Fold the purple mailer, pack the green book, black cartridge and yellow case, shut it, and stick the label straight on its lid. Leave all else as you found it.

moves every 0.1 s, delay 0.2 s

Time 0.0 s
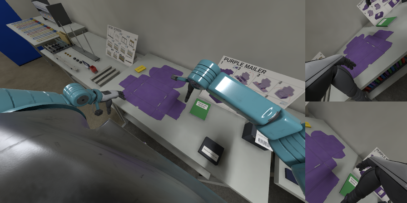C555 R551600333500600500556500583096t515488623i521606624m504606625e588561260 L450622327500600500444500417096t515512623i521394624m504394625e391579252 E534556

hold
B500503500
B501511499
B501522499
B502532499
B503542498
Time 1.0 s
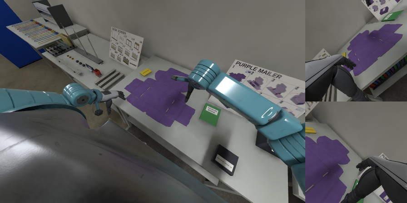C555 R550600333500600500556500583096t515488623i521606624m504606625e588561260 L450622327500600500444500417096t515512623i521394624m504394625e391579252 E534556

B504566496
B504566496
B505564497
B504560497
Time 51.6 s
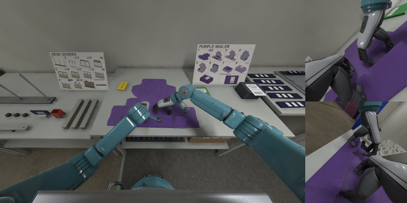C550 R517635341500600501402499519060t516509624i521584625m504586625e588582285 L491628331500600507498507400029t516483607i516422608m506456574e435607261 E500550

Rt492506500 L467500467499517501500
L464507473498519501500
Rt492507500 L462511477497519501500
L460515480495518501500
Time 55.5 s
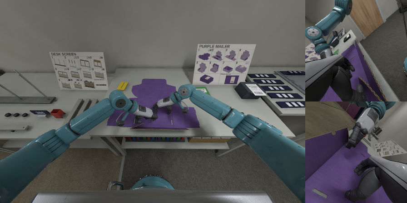C550 R517635341500600502402500517059t514510624i521584625m504584625e587582285 L492627320500600500401500485030t516484607i516422608m506456574e412590276 E500550

R504518495t510497500 L480463518500493499500
L473476529500488498500
Rt511497500 L469489536500484498500
Rt511497500 L468498540501482498500
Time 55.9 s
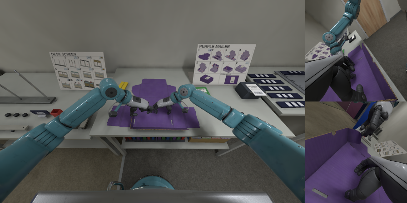C550 R517635341500600502401500517059t514510624i521584625m504584625e587582285 L485612326502600501403502475030t515484607i516422608m506456574e407584279 E500550

L467501542501481497500
L468505542502485498500
Rt510497500m499504501 L471511543504493499500
L476517542505503501500
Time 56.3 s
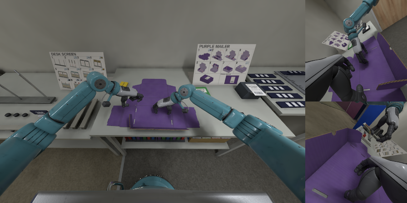C550 R517635341499600502402499517060t517508624i521584625m504584625e587582285 L471612343505600503412506453030t515484607i516422608m506456574e404582278 E500550

L481521539506511502500
Rt505499501 L484525536507516503500
L485529535507517503500
Rt504499501 L488537528505514503500
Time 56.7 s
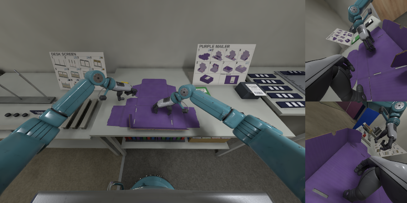C550 R517635341500600501402499518061t519508624i521584625m504584625e587582285 L463619359504599510407508464030t515484607i516422608m506456574e409580284 E500550

Rt503499501 L493546517503508502500
L497545507502504501500
Rt502499500 L500533503
Rt502499500 L503518502
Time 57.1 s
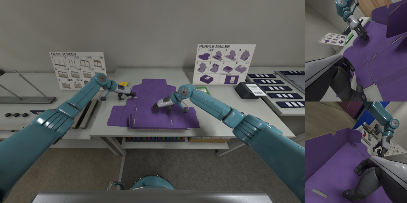C550 R517635341500600501402500518060t518509625i521584625m504584625e587582285 L459636367504599515403508478030t515484607i516422608m506456574e420579290 E500550

Rt501499500 L505507502
Rm500504502 L506502501
Rt500500501m501504502 L507502501t501500500
L506502501
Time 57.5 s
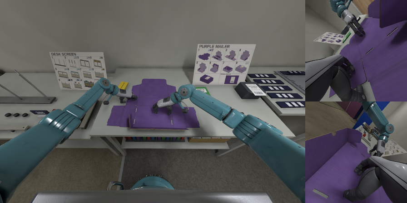C550 R517635341500600501402500518061t518508625i521584625m503584625e587582285 L461640367504599515403507478030t515484607i516422608m506456574e423580290 E500550

Rt499500500 Lt501499500
Li500500499
Rt498500500 Lt501498499
hold
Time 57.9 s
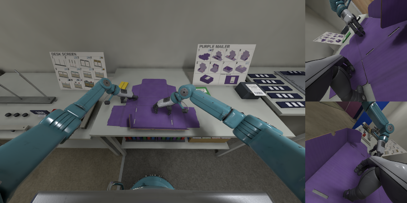C550 R517635341500600501402500519061t518508625i521584625m504584625e588582285 L462640367503599516403507478031t515485607i516422608m506456574e423580290 E500550

Rt498501500m501504501 L504501501t501497499
Rt497501500 L504493500500500498500i500500501
L505485500500500497500
Rt496501500 L507480501501500496500t502496498
L509480501501501496500
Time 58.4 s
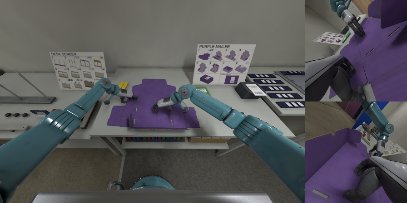C550 R518635341500600501402500519061t517509624i521584625m504585625e588582285 L462638367504599516403508478031t515485608i516422607m506456574e421580289 E500550

L513481500500501496500
Rt495502500 L516482500500500495500
Rm502504502 L518485500500500495500
L517489500501501495500
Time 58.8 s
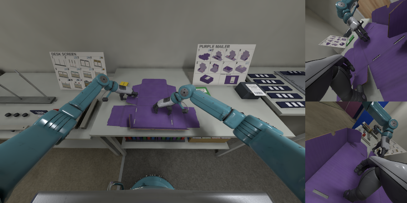C550 R518635341500600501402500519061t517509624i521584625m504585625e588582285 L464629367509598517403513479029t516484607i516422608m506456574e419580289 E500550

Rt495502501m502503502 L505494500501501495500t502498499
L491501501501500495500
Rt494502500 L481508502500500495500t501500500
Rm500501501 L480514502500500496500t499502501
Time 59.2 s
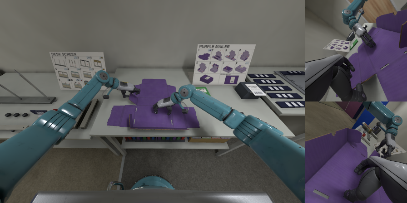C550 R517635341499600501402499519061t516509624i521584625m505586626e588582285 L467624367516597518404519480027t517481606i516422608m506456574e418580288 E500550

L486520502t499503501
Rm500500502 L491524503500500499500
Rm500500501 L494526503
L496524504
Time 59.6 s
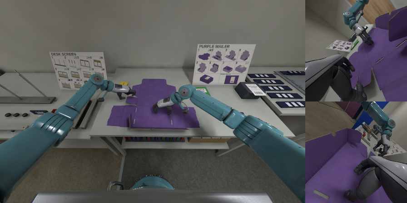C550 R517635341499600501402499519061t516509624i521584625m505586625e588582285 L461630367520596519405524480029t517483607i516422608m506456574e418581288 E500550

Rt494503500m500500501 L505515503
L514505502
Rm500499501 L519501501
L520498501500500501500
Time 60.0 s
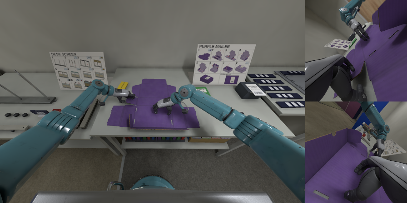C550 R517635341499600501402499519061t515508624i521584625m504586625e588582285 L461637368521596519405524481029t517484607i516422608m506456574e423581289 E500550

L521489502499499506500e498497501
Rt494504500m500498501 L523479502497499511500
L526476502497498512500t499500500
L531482501497498509500
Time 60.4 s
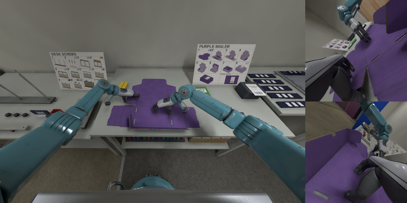C550 R517635341500600501402499519062t515508624i521584625m504586625e588582285 L469634368515597518404519480029t517484607i516422608m506456574e423580290 E500550

Rt494505500 L534490501498499505500
L535497501
L535506501
Rm500497502 L533514501
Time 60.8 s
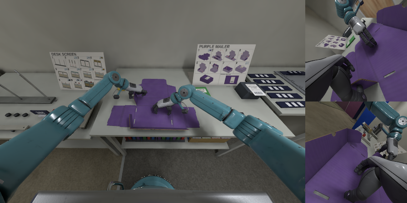C550 R517635341500600501402499519061t515508624i521584625m504586625e588582285 L481627367504599515403507478030t516484607i516422608m506456574e429578293 E500550

L527523501
Rt494506500 L521527501
Rm501497501 L512520501
hold
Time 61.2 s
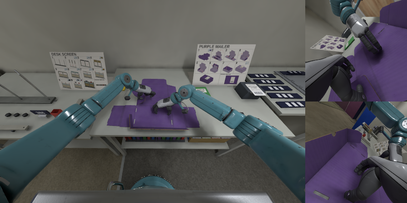C550 R517635341499600501402499519061t515508624i521584625m504585626e588582285 L493633367504599515403507478030t516484607i516422608m506456574e439578294 E500550

hold
Lt501499500
Rt495507499
Rm501496500
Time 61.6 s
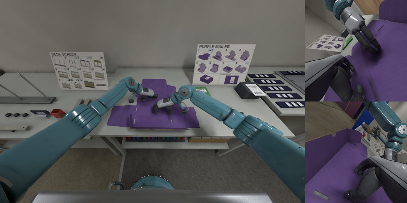C550 R517635341499600501402499519061t515508625i521584625m504585626e588582285 L495637367504599515403507478029t516483607i516422608m506456574e441578294 E500550

hold
L501502502
Rt494508500 Lt500501500
Rm500495501
hold
Rm500494501
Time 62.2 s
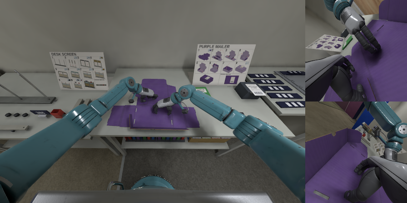C550 R517635341499600501402499519061t515508624i521584625m504586625e588582285 L496637367504599515403507478029t516483607i516422608m506456574e441578294 E500550

Rt494508500
Rt495509500 L500490502
L500468502t499500500
L494454500500499500500
Rm501494501 L484455495498498500500
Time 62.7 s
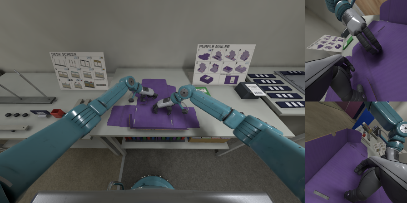C550 R517635341499600501402499519061t515508624i521584625m504585625e588582285 L496631367504599515403507478029t516484607i516422608m506456574e439577295 E500550

L470469490496495499500
Rt495510500m501493501 L457485487495492498500e455504487
Rm501493500 L449498484494491498500
L446502483494491498500
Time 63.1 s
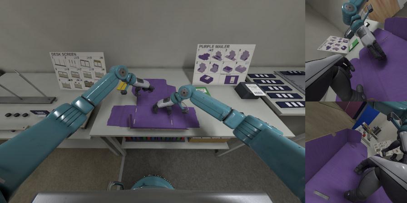C550 R517635341499600501402499519061t515508624i521584625m504586626e588582285 L484616363504599512405507471029t515484607i516422608m506456574e423577292 E500550

Rm501493500 L447503481494492498500
Rm500493500 L448504481496492498500
L450508478499494499500
L454514473502497501500
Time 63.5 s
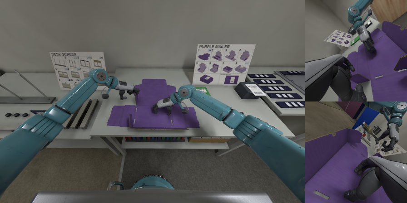C550 R517635341500600501402500519061t515509625i521584625m505585625e588582285 L462617355506600506409508459029t515484607i516422608m506456574e405580282 E500550

Rt496510499 L457520470505499503500
L459523469507500503500
Rt496511499 L466531475506500502500
L478542484503500501500
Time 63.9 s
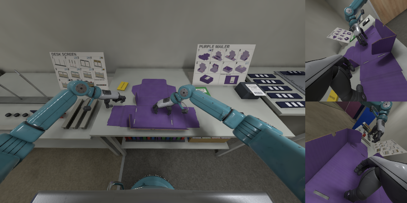C550 R517635341500600501402500519061t515508624i521584625m504584625e588582285 L444624342503599513410509456029t515484607i516422608m506456574e389581264 E500550

L490543493501500501500
L499532499
Rt497511500 L503518502
L506508502
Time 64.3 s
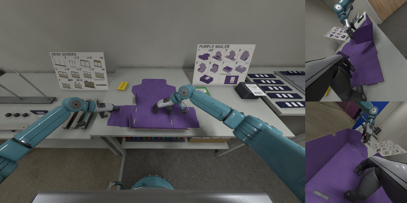C550 R517635341500600501402499519061t515508624i521584625m504584625e588582285 L438639338502599517410509457029t515484607i516422608m506456574e388585257 E500550

L506503501
Rt497511500 L507502501t501500500
Rt497512500 L507502501
hold
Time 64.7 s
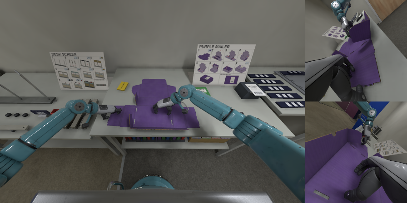C550 R517636341500600501402500519060t515509624i521584625m504584625e588582285 L439640338501599517410508457030t515484607i516422608m506456574e389586257 E500550

hold
Lt503498500
Rt498512499 Lt503498499
Rm500494501 L505501501t504497499
L505494501500500498500
L506485501501500497500
L509480500501500496500t504496498
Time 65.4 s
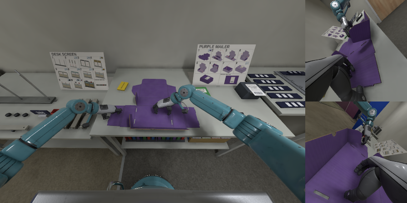C550 R517635341500600501402500518060t515508624i521584625m504584625e588582285 L439640338501599517410508457031t515485608i516422608m506456574e389585257 E500550

L511479500501500495500
Rt498513500m500495501 L514481500501501495500
L517482501502501496500
Rm500496501 L519485501501500496500t504496498
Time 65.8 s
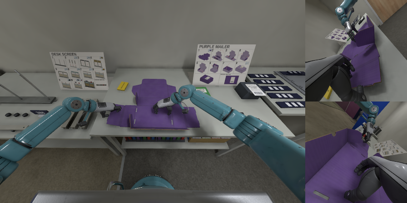C550 R518635341499600501402499518060t515509624i521584625m504583625e588582285 L441632338506598519410514458030t516484608i516422608m506456574e387583256 E500550

Rt499513499 L517487501501500496500t503497498
L505492501501500496500
L492499501502500496500
L482507502502500496500t501501500
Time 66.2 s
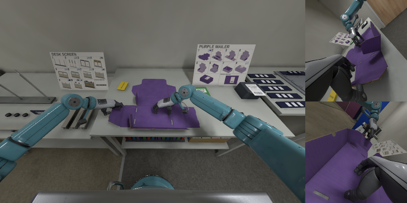C550 R517635341500600501402499518060t515509624i521584625m504584625e588582285 L446625337511597521411519459027t517481606i516422608m506456574e387583257 E500550

Rm499496500 L481514502501500497500
L485520503t500502500
L490524504500500499500t499502501
Rt500512500 L494526505t498502501
